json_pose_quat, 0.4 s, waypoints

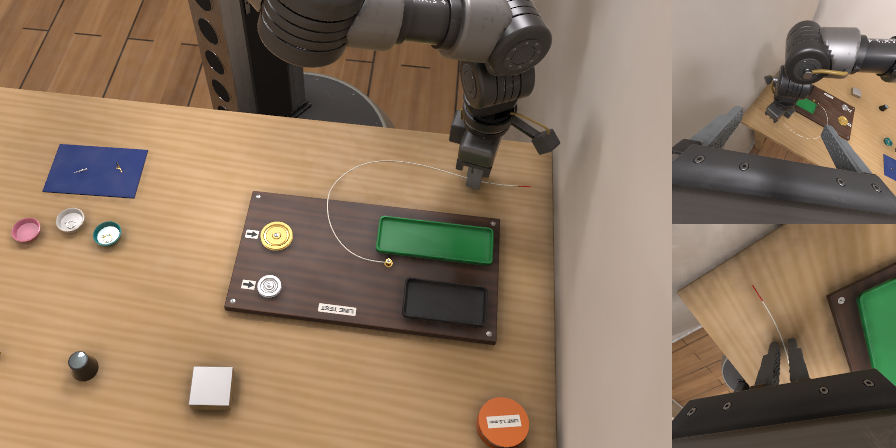R 582 -143 13, 3 1 -100, 40 -92 0, 13. L 473 -50 291, 62 -48 -62, -58 -81 4, 110. Camera 878 -731 887, -37 37 -85, 72 70 -1
{"right": {"position": [0.582, -0.143, 0.013], "rotation": [0.003, -0.979, -0.202, -0.014], "gripper": 0.013}, "left": {"position": [0.473, -0.050, 0.291], "rotation": [0.152, 0.860, -0.268, 0.408], "gripper": 0.110}}

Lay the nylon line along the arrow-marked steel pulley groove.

{"right": {"position": [0.581, -0.143, 0.008], "rotation": [0.002, -0.980, -0.201, -0.011]}, "left": {"position": [0.472, -0.051, 0.291]}}
